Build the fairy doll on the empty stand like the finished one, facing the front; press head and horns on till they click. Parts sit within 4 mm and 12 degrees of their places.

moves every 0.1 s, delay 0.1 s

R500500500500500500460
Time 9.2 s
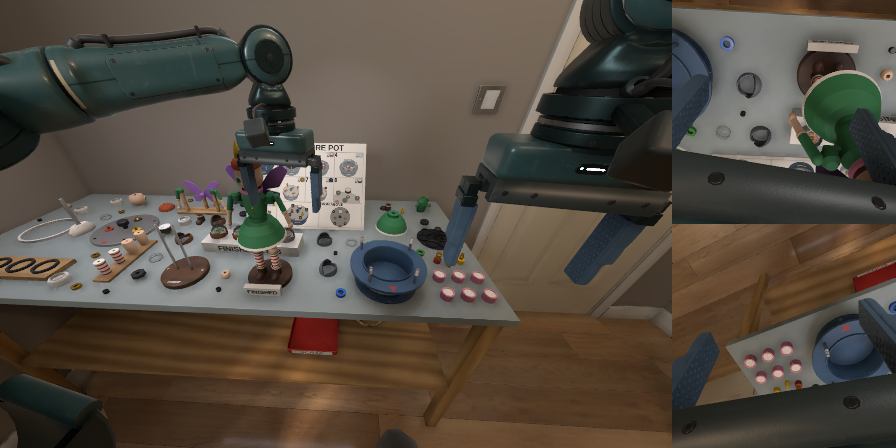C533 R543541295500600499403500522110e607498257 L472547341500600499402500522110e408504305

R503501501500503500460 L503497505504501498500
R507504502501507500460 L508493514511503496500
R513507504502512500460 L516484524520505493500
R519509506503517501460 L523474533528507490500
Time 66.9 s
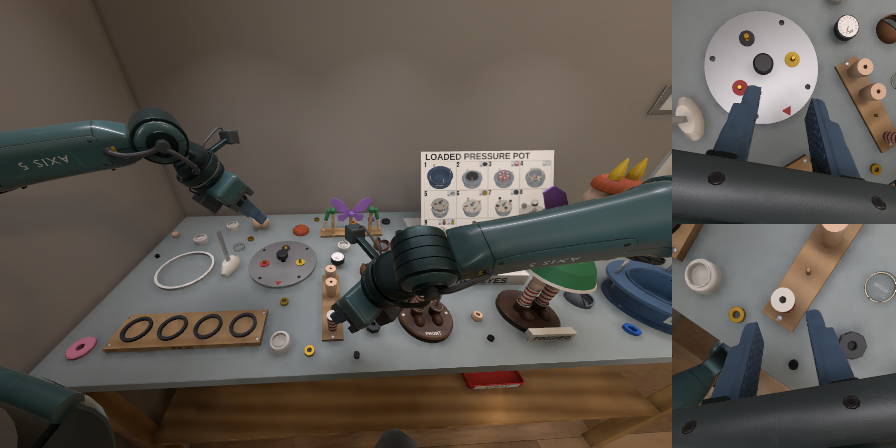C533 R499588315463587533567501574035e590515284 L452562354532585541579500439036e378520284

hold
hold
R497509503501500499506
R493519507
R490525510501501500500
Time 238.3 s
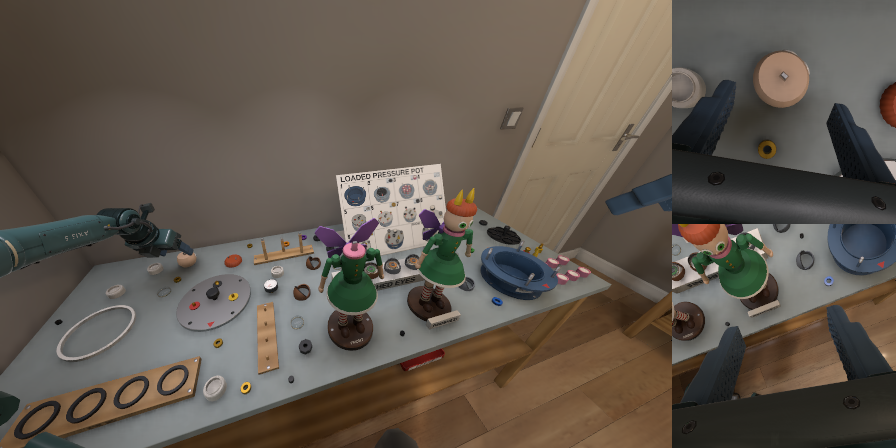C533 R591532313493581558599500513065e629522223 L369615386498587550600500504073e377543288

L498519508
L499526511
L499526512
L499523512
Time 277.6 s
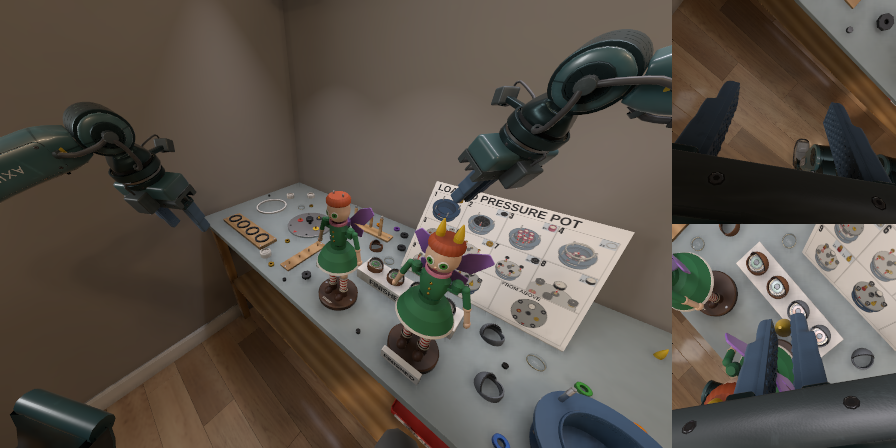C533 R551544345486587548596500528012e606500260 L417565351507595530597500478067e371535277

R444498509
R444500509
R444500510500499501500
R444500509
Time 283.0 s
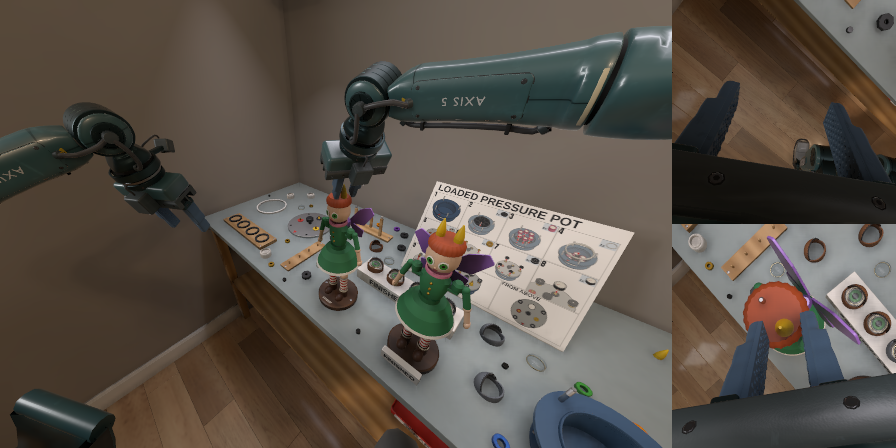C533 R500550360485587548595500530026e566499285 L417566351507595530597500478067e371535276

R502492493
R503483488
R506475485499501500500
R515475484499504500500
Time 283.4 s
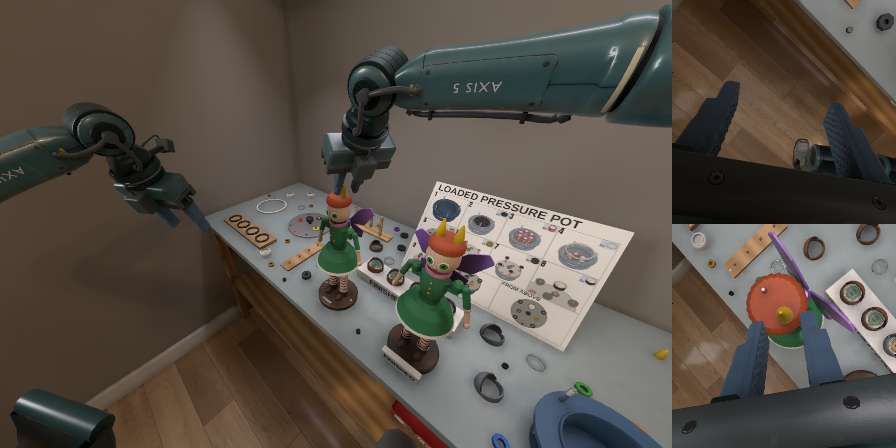C533 R501545357485587548596500529026e568497283 L417566351507595530597500478067e371535276

R526479485500508500500
R541487487500512500500
R552495489500516500500
R558500491499519500500
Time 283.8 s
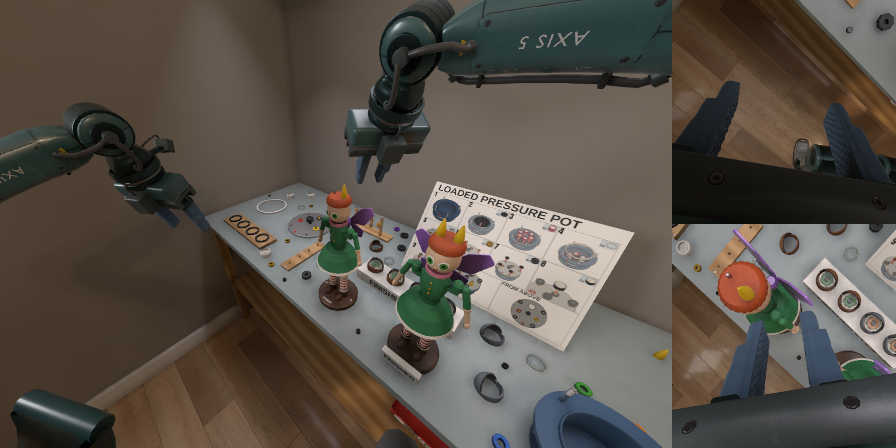C533 R515538351492587549599500516026e575492276 L417566351507595530597500478067e371535276

R559502491499519500500e528493478
R558504490500517499500
R557507489500516499500
R556512488499515500500
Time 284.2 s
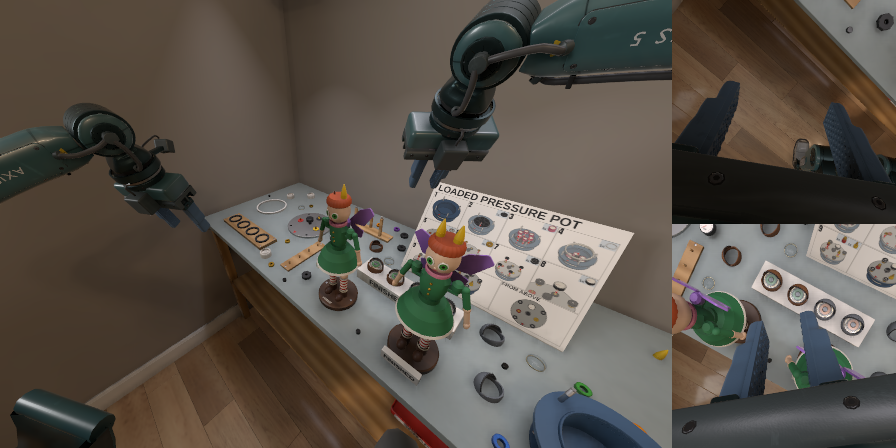C533 R539539347505587550600500490026e588489267 L417566351507595530597500478067e371535276

R555516488499513500500
R553520487500511500500
R551523486500509499500e528511477
R550526486500507499500e527513477
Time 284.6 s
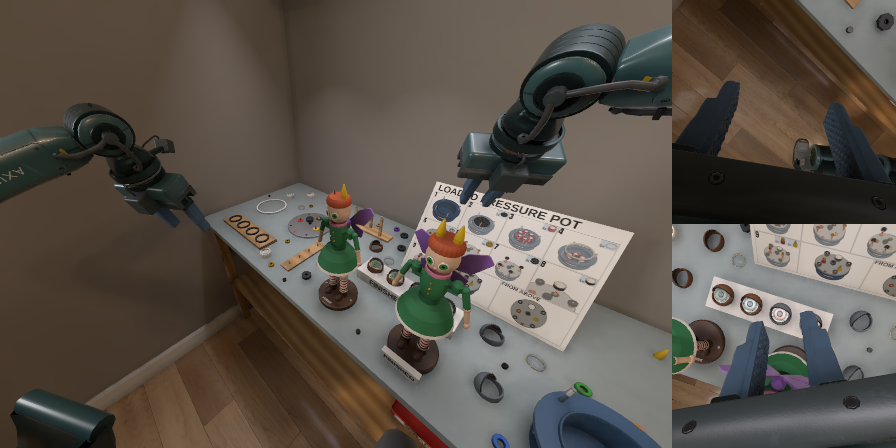C533 R562546341513587548596500473026e601493258 L417566351507595530597500478067e371535276

R548527486500506500500
R548528486500506500500e530527480
R548529486500506500500e529531480
R548529486499506500500e529536479
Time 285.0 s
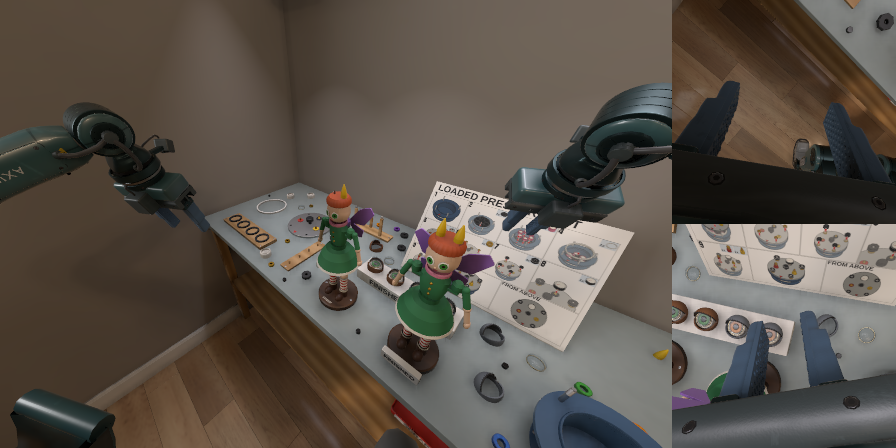C533 R582557335518587547593500464026e614500249 L417566351507595530597500478067e371535276

R548528486500506500500e525534477
R548528486500506499500e521532476
R548528486500506499500e517531476
R548528486500506500500e514530476
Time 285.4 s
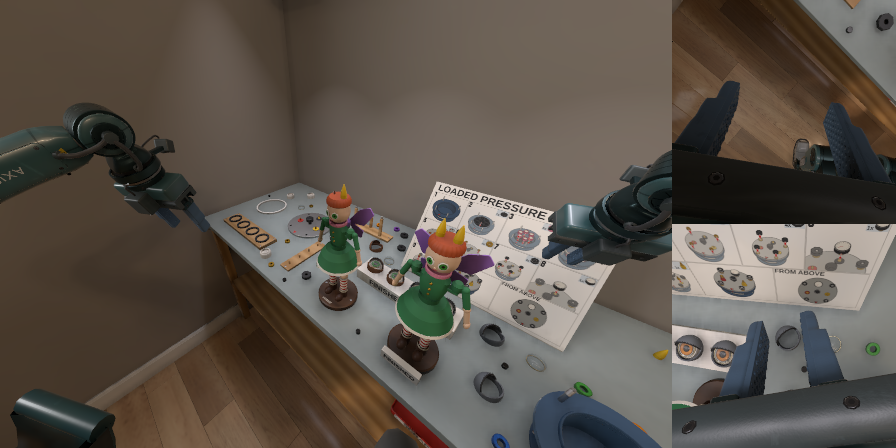C533 R602570329522587545590500456026e624515239 L417566351507595530597500478067e371535276

R548528486500506500500e511527476
R549528486500506500500e509527477
R548529486500506500500
R548528486500506499500
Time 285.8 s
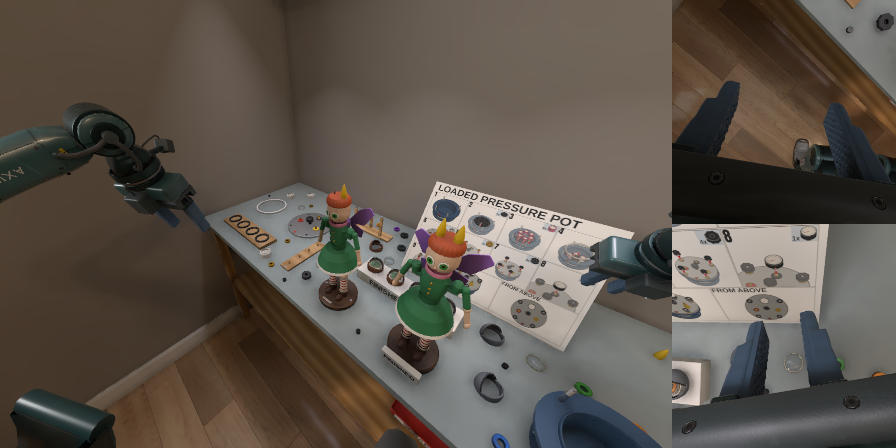C533 R623582323525587543586500449026e630527229 L417566351507595530597500478067e371535276

R548528486500506499500
R548528485500506500500
R548528485500506500500
R548528486500506500500
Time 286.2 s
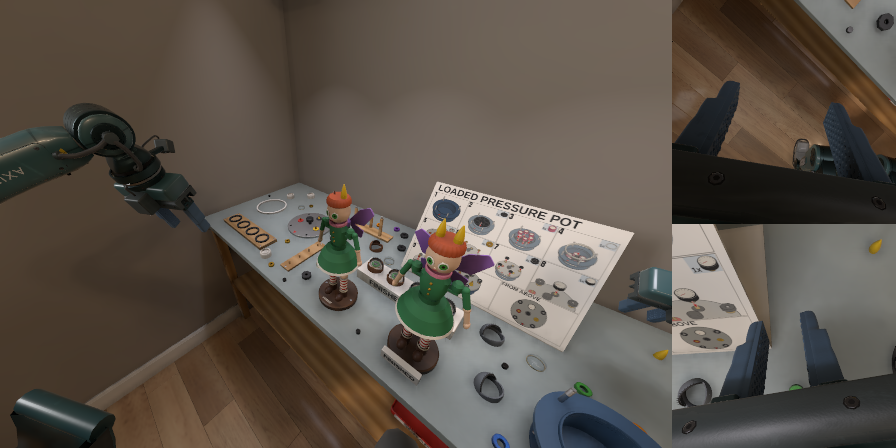C533 R643594317529587540581500442026e631534221 L417566351507595530597500478067e371535276

R548528486500506500500
R547528486500506500500
R545527487500506499500
R539527492501505499500
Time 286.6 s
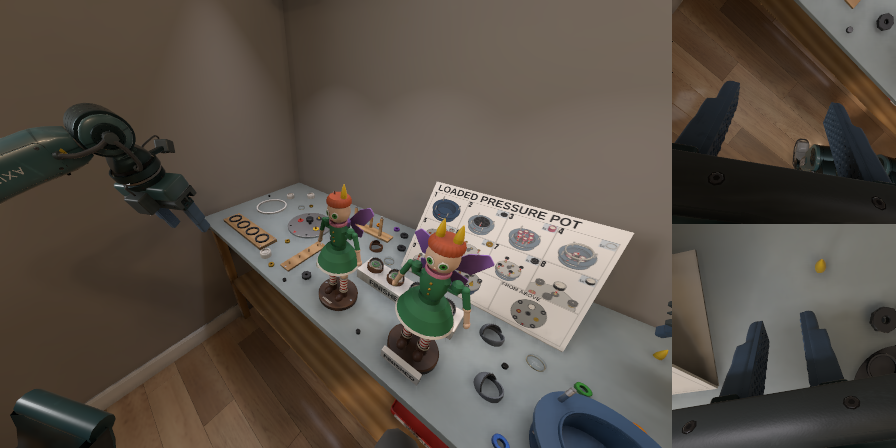C533 R663606311532587537576500435026e631538219 L417566351507595530597500478067e371535276

R530527498501503500500
R520523502500502500500
R510516505
R504509504
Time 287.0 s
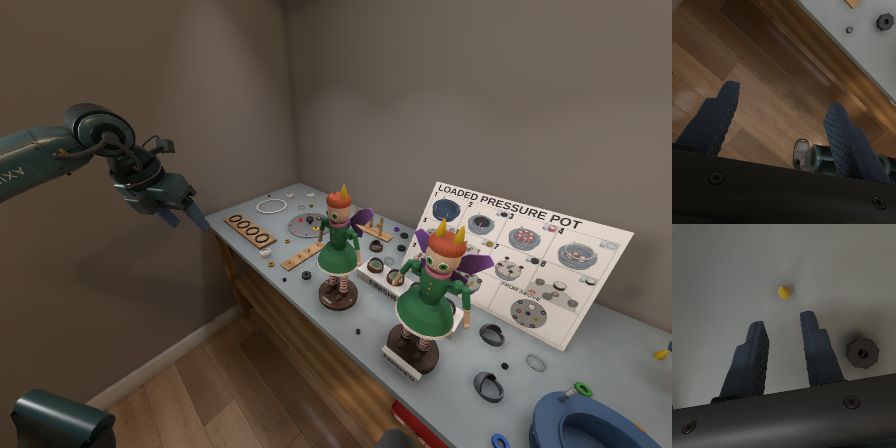C533 R674616311534587536573500432026e631539225 L417566351507595530597500478067e371535276

hold
hold
hold
hold
R505507505501500500506
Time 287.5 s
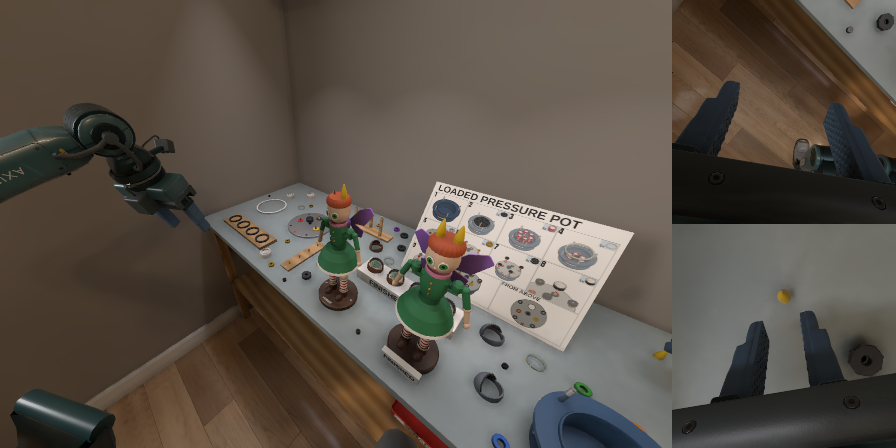C533 R675617311534587536573499432026e631539227 L417566351507595530597500478067e371535276

R509514509
R512521512
R512522513
R510520511
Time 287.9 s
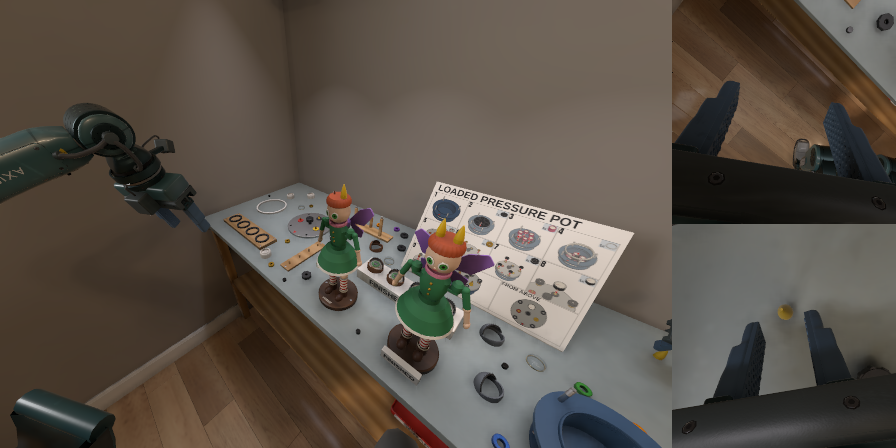C533 R679624315534587537573500432032e630541233 L417566351507595530597500478067e371535276

R508515508
R505508504
hold
R500500500
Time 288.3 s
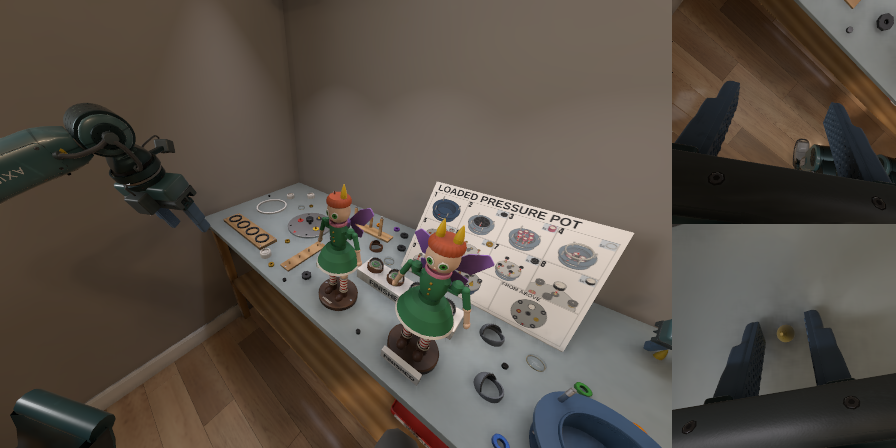C533 R682629318534586537573500432032e628546241 L417566351507595530597500478067e371535276

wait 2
R500502501500499500500
R500503501
R500504501
R500503501
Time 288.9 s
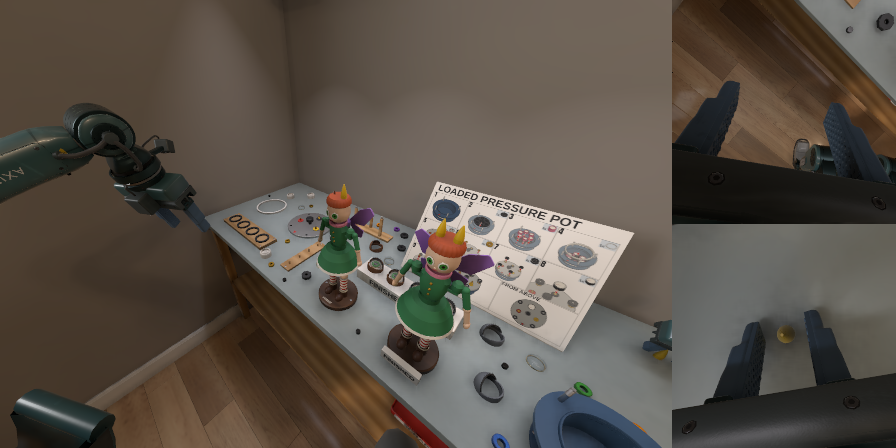C533 R682630318534587537574500432032e628546242 L417566351507595530597500478067e371535276

R500503500
R501503500
R501503500
R500503500
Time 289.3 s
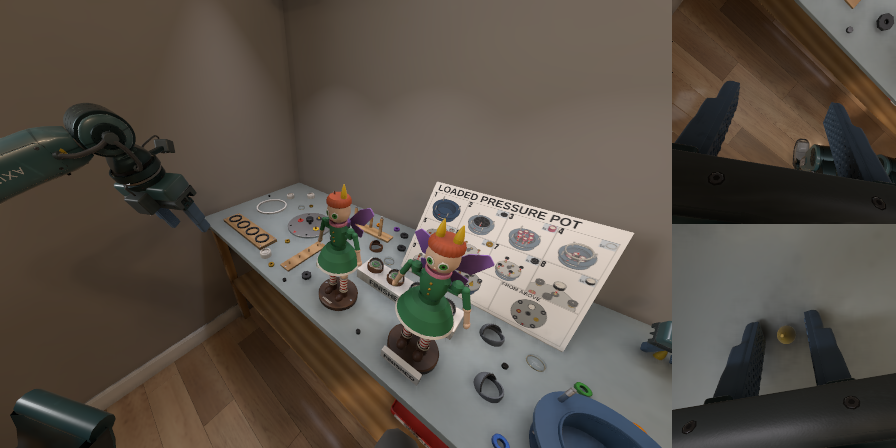C533 R682631318534586537574500432032e628547242 L417566351507595530597500478067e371535276

R500500500
hold
hold
hold
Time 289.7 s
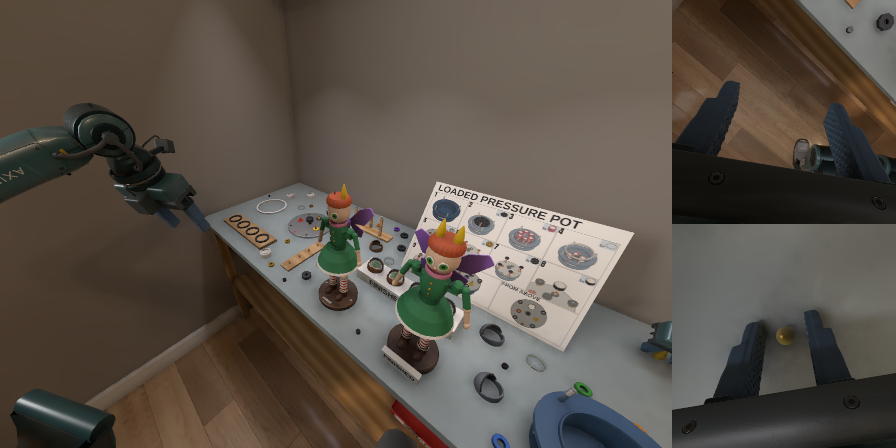C533 R682631318534586537574500432032e628547242 L417566351507595530597500478067e371535276

hold
hold
R500499500
hold
R500499500
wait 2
R500500500500500500468
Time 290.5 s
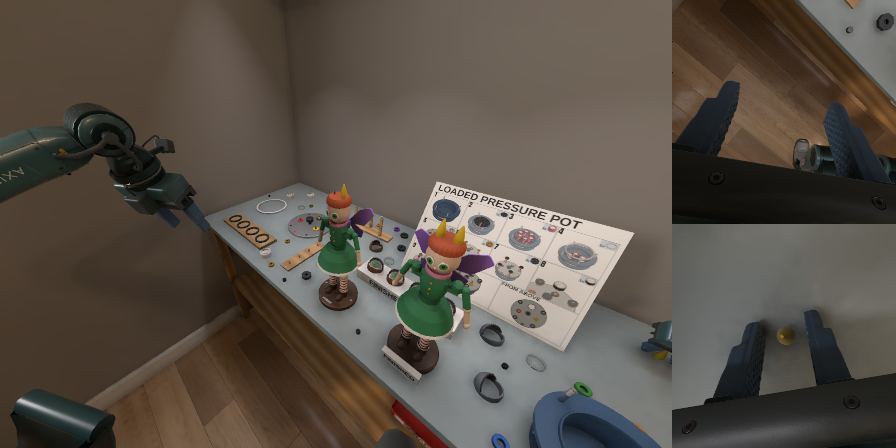C533 R682631318534586537574500432032e628547242 L417566351507595530597500478067e371535276

hold
hold
hold
hold
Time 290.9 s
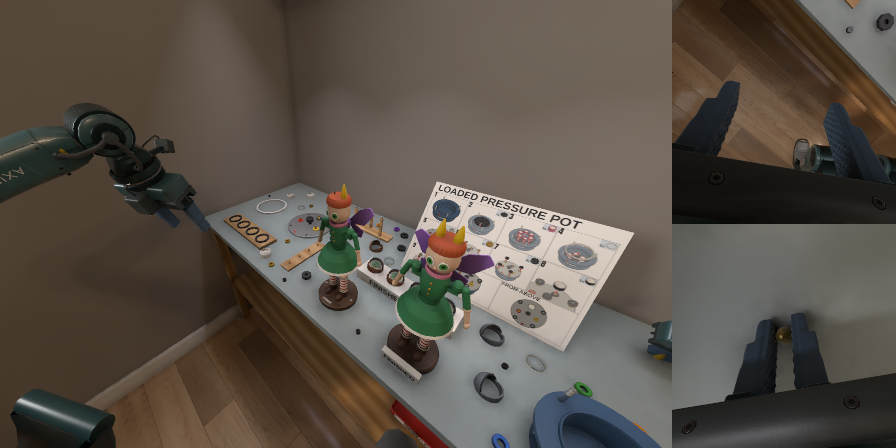C533 R682631318534586537574500432013e628547242 L417566351507595530597500478067e371535276

hold
R500498500
R499489500
R496479499500499500500
R483470498499497501500
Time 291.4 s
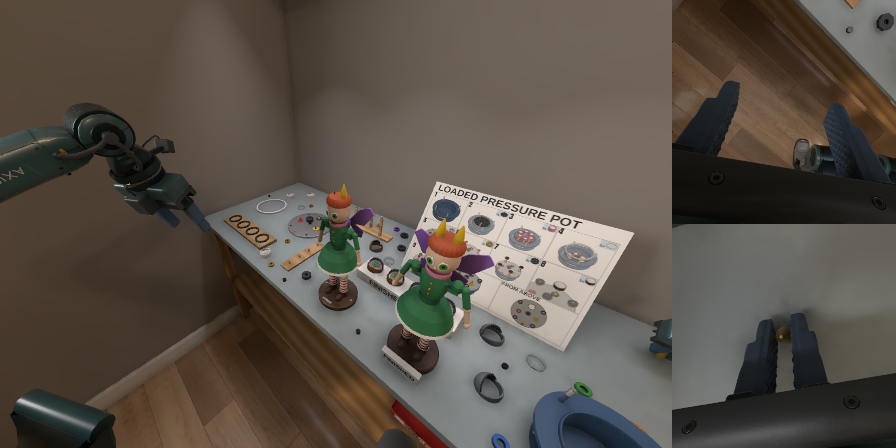C533 R681628318534586537574500432012e628546241 L417566351507595530597500478067e371535276

R469464497499494501500
R461462496499492501500
R457462496499491501500
R455464498499490501500
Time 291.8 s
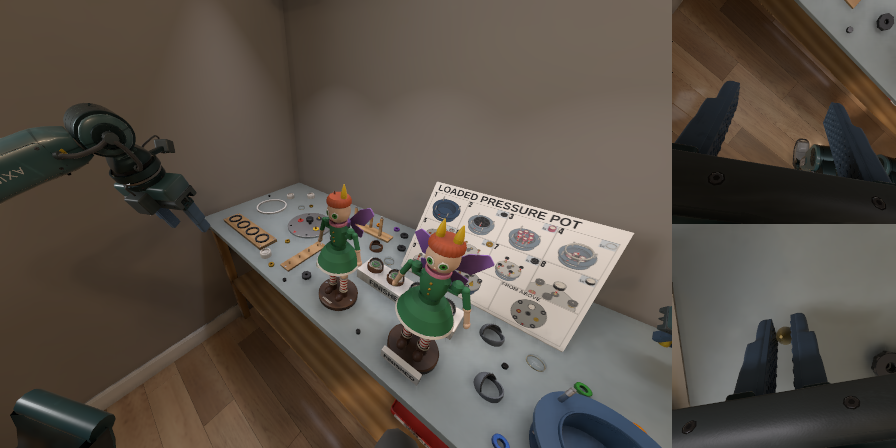C533 R669613317530587539579500439012e631539230 L417566351507595530597500478067e371535276

R453465501499490501500
R452467503499490501500
R451468506500490500500
R450470508500490500500
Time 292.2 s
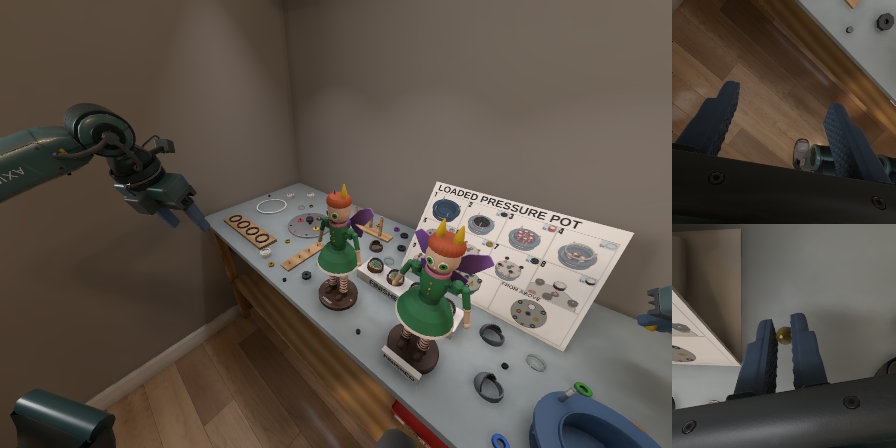C533 R649599317524588542587500451012e631537221 L417566351507595530597500478067e371535276

R450471509500489500500e499491503
R450472511500489500500
R449473512501489500500
R449475512501489500500
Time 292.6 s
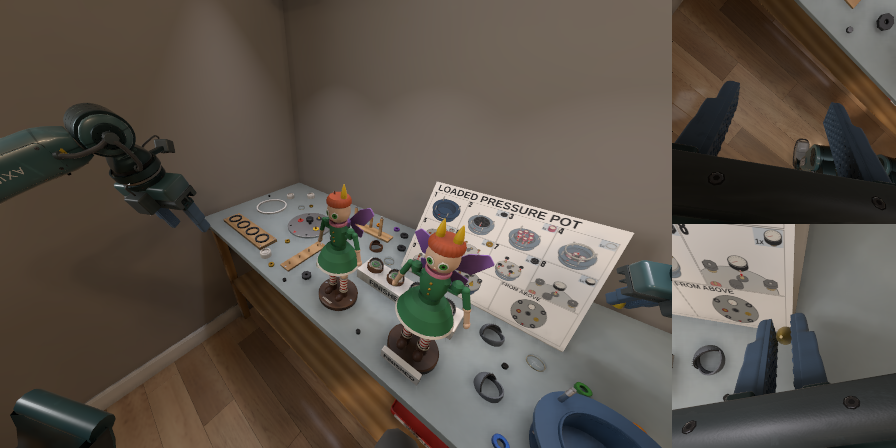C533 R628586321518587546594500465012e631534221 L417566351507595530597500478067e371535276

R449475512501490500500
R449475513501490500500
R449475514501489500500e494482525
R449475514501489500500e493480525
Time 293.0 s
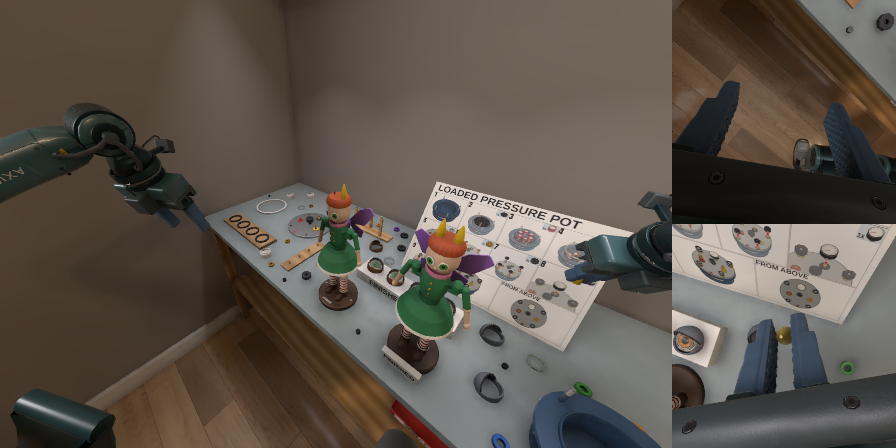C533 R607576327511586549598500479012e630530229 L417566351507595530597500478067e371535276

R448476514501489501500e491481527
R448477514501489501500e489481528
R448477513501488500500
R448477513501488500500
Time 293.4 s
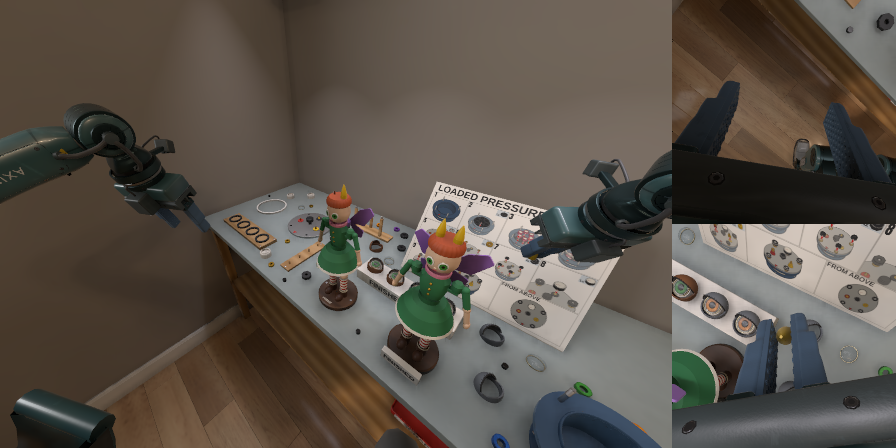C533 R585566333502586551600500495012e626522240 L417566351507595530597500478067e371535276

R448477513501488500500
R448478513502488501500e481481527
R447479512502488501500
R447479512502488500500
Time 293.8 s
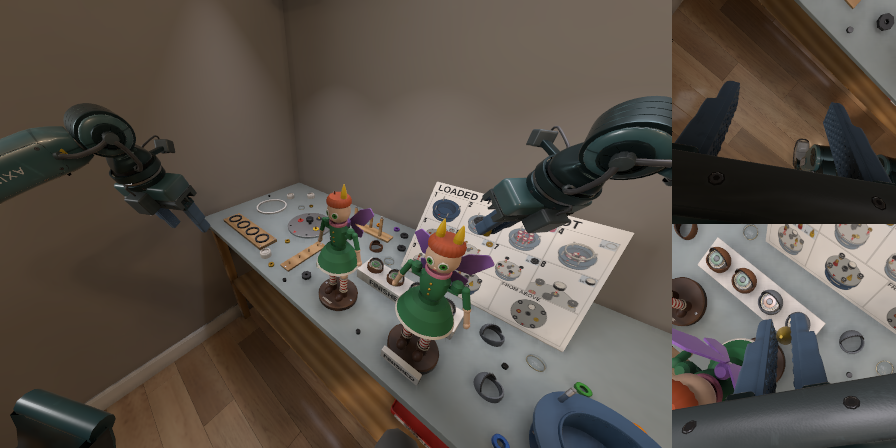C533 R563556338493585552599500512012e619514252 L417566351507595530597500478067e371535276

R447479512501487500500
R447480512501487501500
R446481512502487501500
R445481512502487501500e469488525
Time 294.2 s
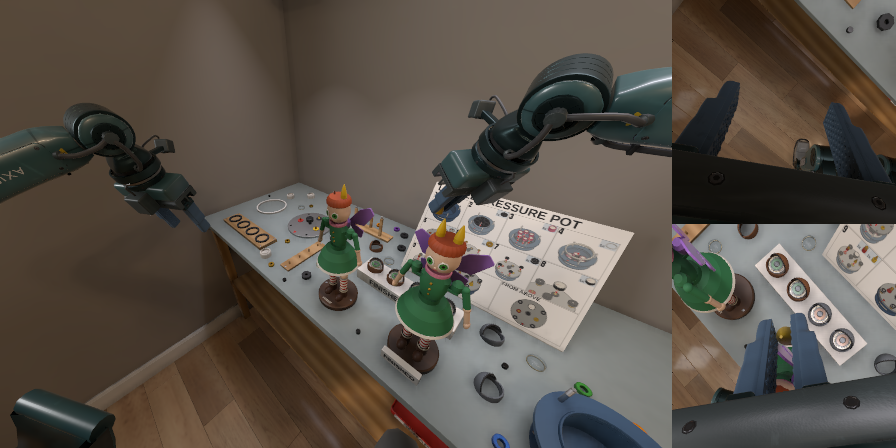C533 R540548343483584552595500530012e609508264 L417566351507595530597500478067e371535276

R445482511502487501500
R446482512502487501500
R446484512501487501500
R445486513501488500500
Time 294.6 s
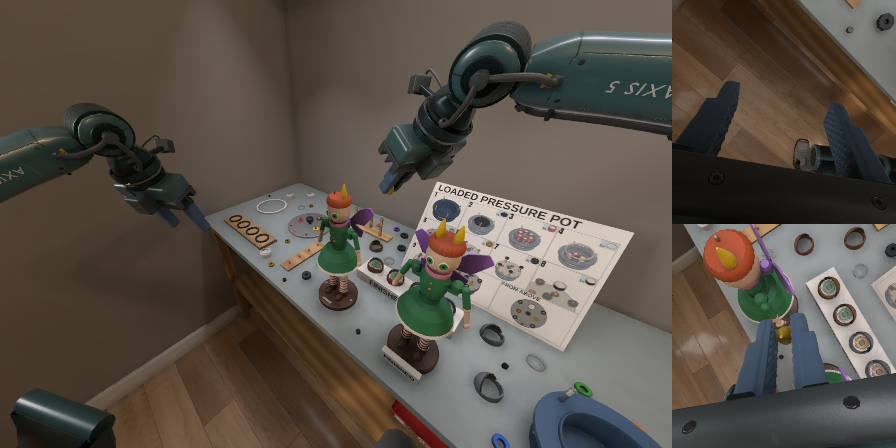C533 R517540348473583549588500548012e595504275 L417566351507595530597500478067e371535276

R445489514500490500500
R447494516499493500500
R451502519498497499500
R460512521497503497500
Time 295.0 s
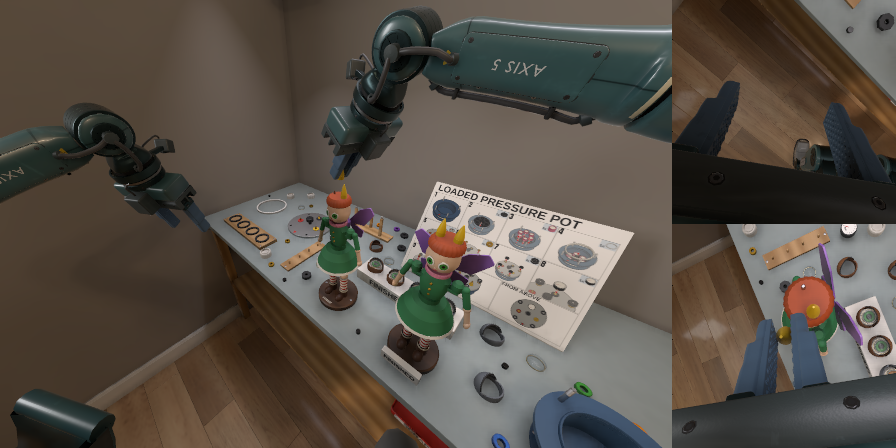C533 R495537354467584544581501559012e576503285 L417566351507595530597500478067e371535276

R471518519496507497500
R486513512497506498500
R497506505
R501500501
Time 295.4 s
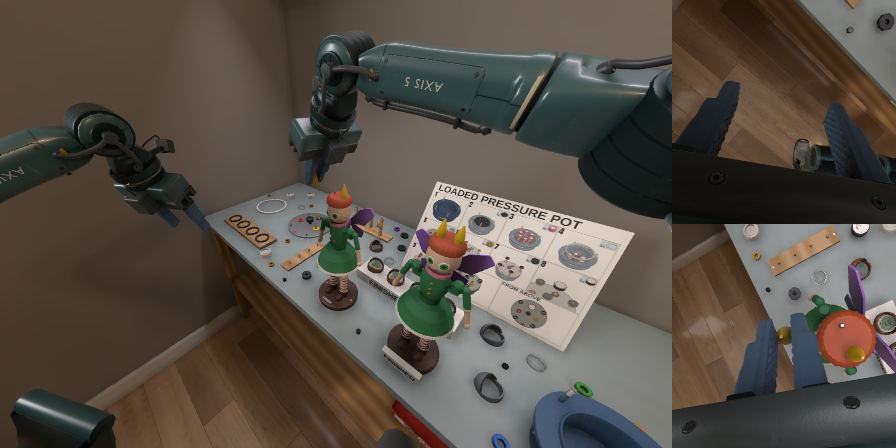C533 R484542360473587542585501553012e557506290 L417566351507595530597500478067e371535276

hold
R501500500
R506501503
R513503508
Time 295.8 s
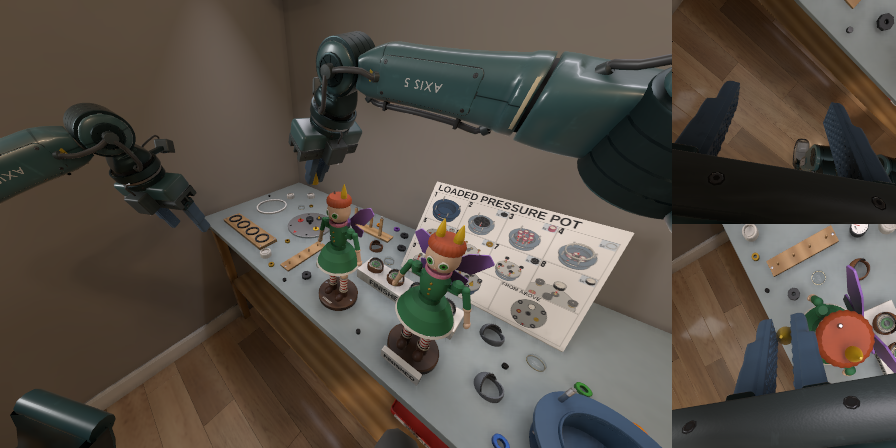C533 R485542360473587542585500553012e557506290 L417566351507595530597500478067e371535276

R520506512501500500500
R524508514
R519510511
R511510506
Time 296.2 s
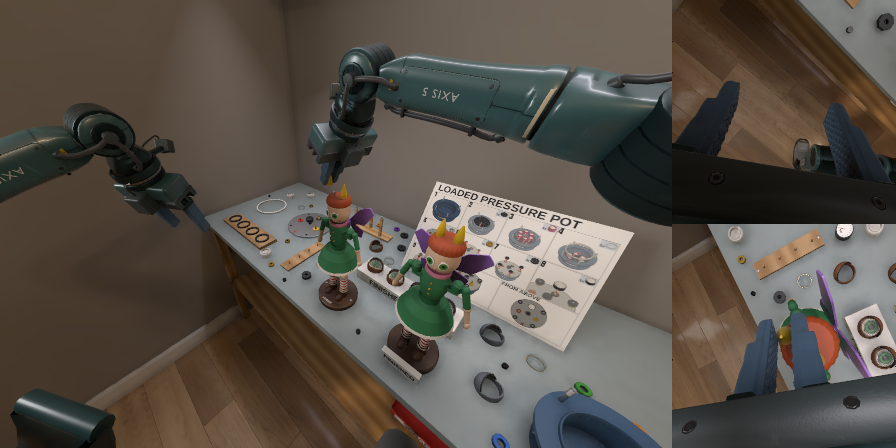C533 R493545365473586543585500553012e561508290 L417566351507595530597500478067e371535276

R503506502
hold
R500500500
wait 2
R500501500
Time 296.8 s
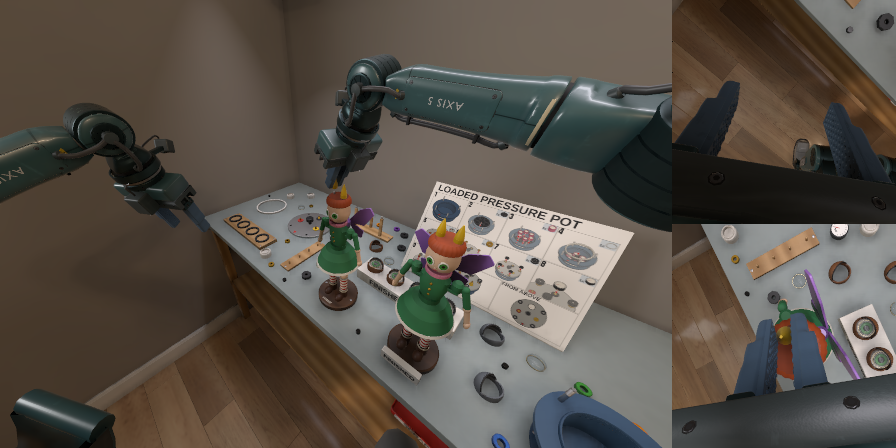C533 R494547366473586543585500553012e563510291 L417566351507595530597500478067e371535276

R500502500
R501504500
R501505500
R500506500
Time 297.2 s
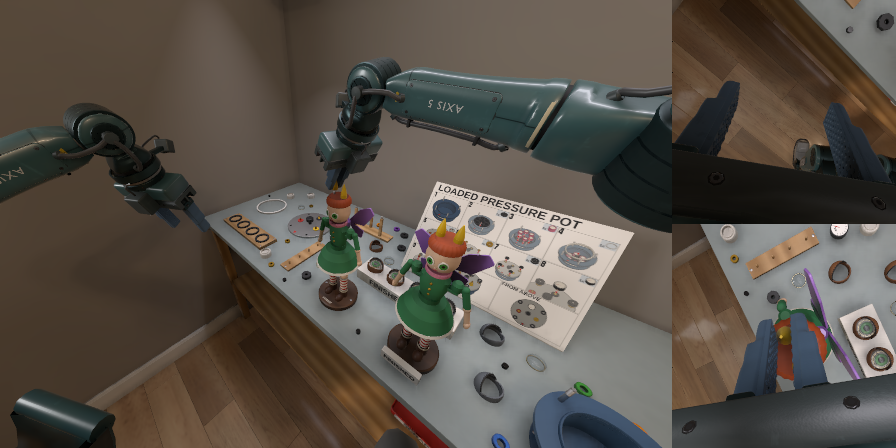C533 R495548366473586543585500553012e563510291 L417566351507595530597500478067e371535276

R499505500
R500504500
R500503500
hold
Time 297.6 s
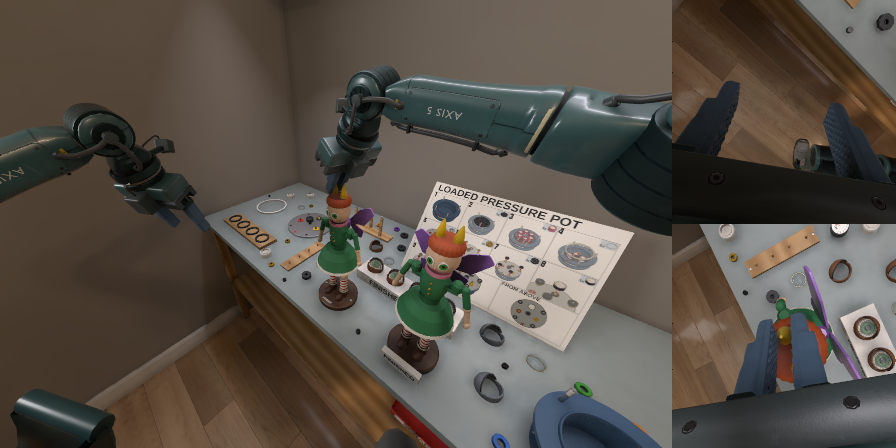C533 R495550366473586543585500553012e564511291 L417566351507595530597500478067e371535276

hold
R500501500
R500502500
R500504500
R500505500
R500506500
hold
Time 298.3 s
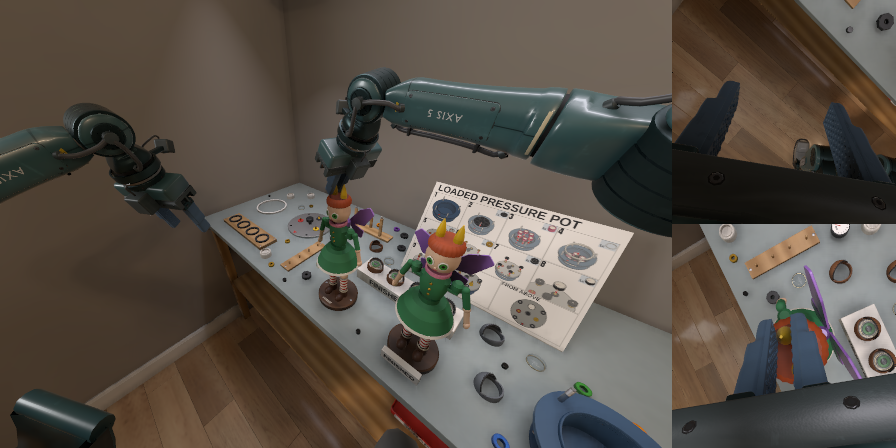C533 R494551366473586543585500553012e564511291 L417566351507595530597500478067e371535277

hold
R500501500
R501502500
hold
hold
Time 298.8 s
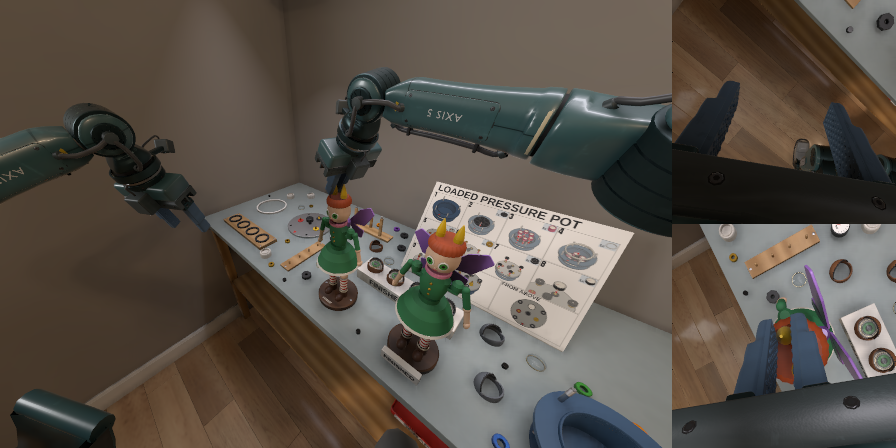C533 R495550366473586543585500553012e564511291 L417566351507595530597500478067e371535276

R500502500500500499513
hold
hold
hold
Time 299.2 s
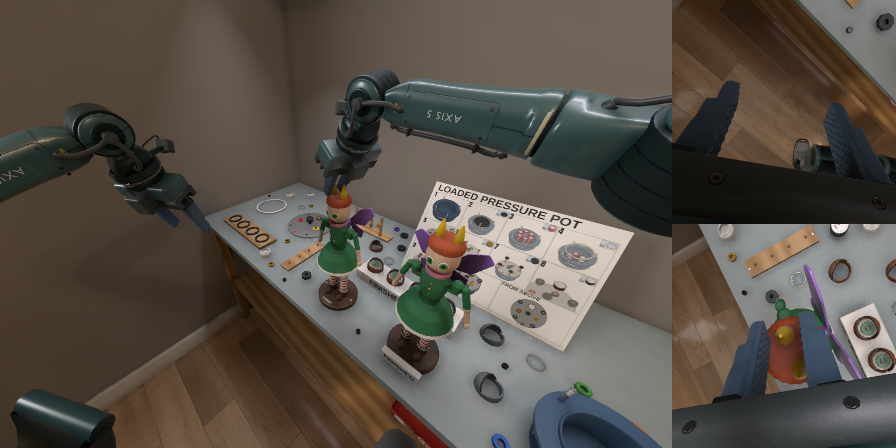C533 R495551366473586543585500553025e564511291 L417566351507595530597500478067e371535276

R502497498
R505491494499500500500
R507482490
R508475487
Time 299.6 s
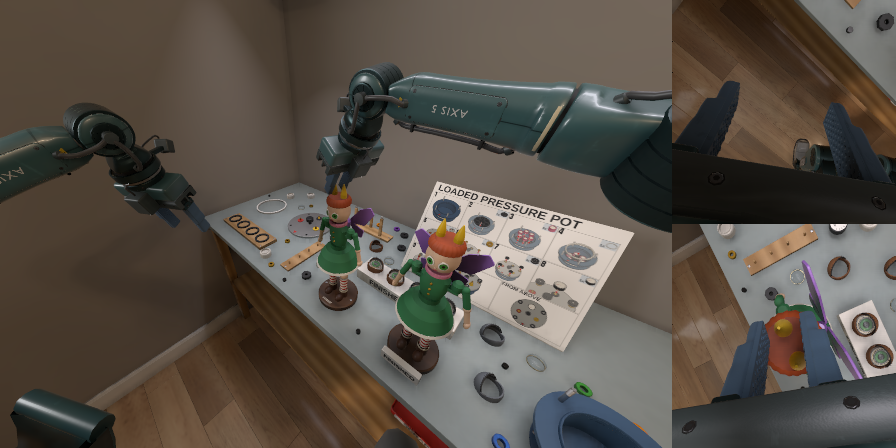C533 R496549364474587542585500553025e565510291 L417566351507595530597500478067e371535276

R515474483
R524477480501499500500
R535484476502498501500
R543491474502497502500
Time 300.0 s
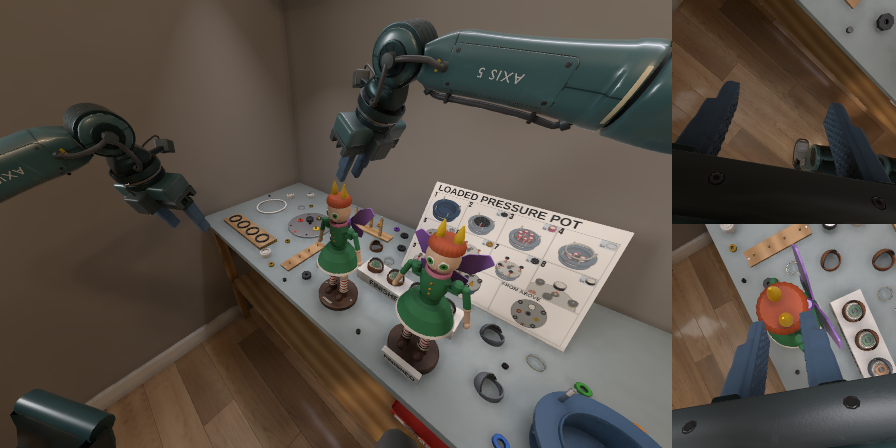C533 R504538357473586543584499554025e573505286 L417566351507595530597500478067e371535276

R547495472502496502500
R549496472502496502500
R545496474502496502500
R537497478502497501500
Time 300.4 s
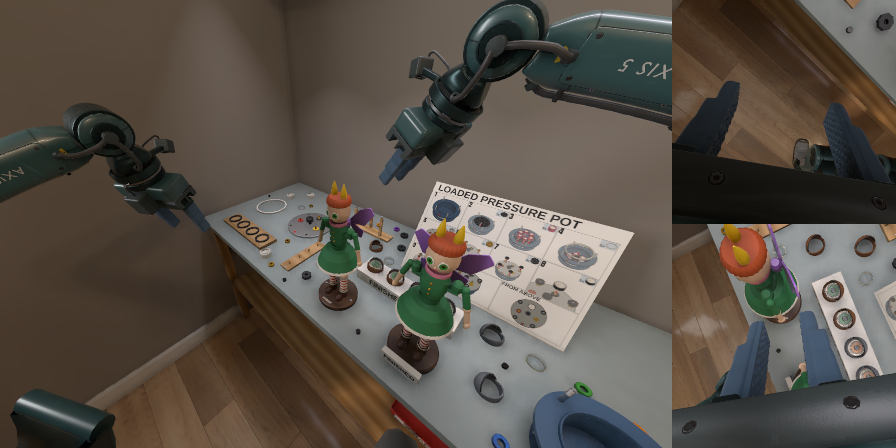C533 R523536346468583545581500558025e595506276 L417566351507595530597500478067e371535276

R524498486501498500500e522503481
R511499494500499500500
hold
R500501500
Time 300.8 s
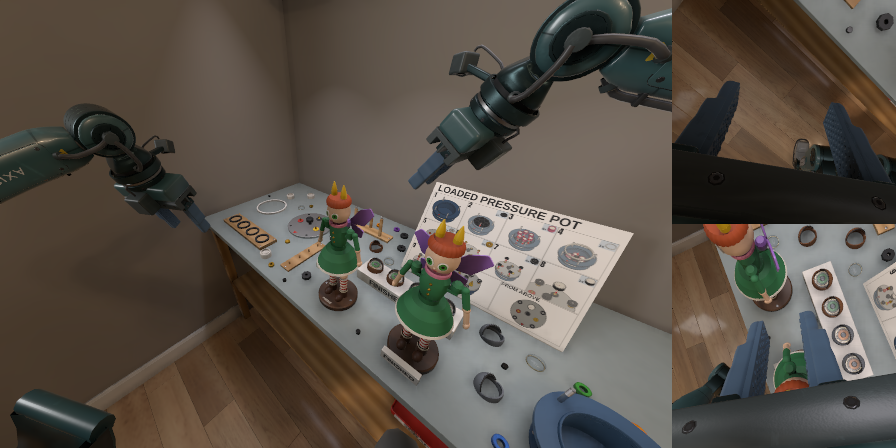C533 R532535341466582545580500560025e606509268 L417566351507595530597500478067e371535276

hold
hold
hold
hold
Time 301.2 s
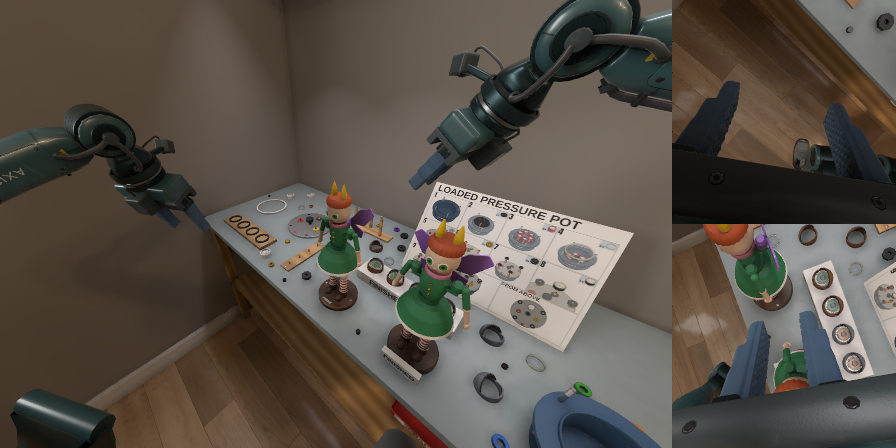C533 R532535341466582545580500560025e606509268 L417566351507595530597500478067e371535276

hold
hold
hold
hold
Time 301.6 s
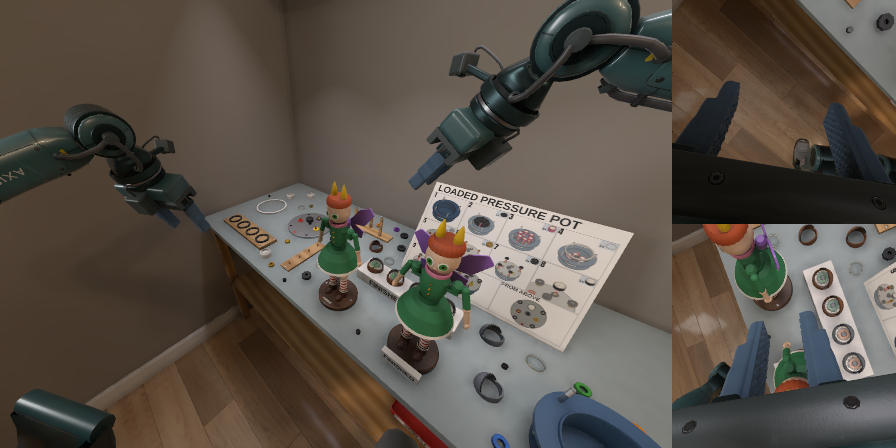C533 R532535341466583545580500560025e606509268 L417566351507595530597500478067e371535276

done
